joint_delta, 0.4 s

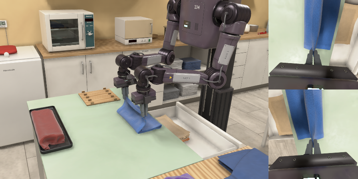R joints 8 0 -21 91 18 -103 -87, 460 -112 897, -8 0 -100, 100 -1 -8, 5. L joints 8 -1 -19 90 15 -103 -86, 462 111 896, -7 0 -100, -100 0 7, 4. Torso joints 866. Base. Camera 1023 1096 1482, -42 -83 -38, -89 45 2

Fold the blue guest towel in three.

R422513479515557534463501 L423514477514544536478501 B500500500
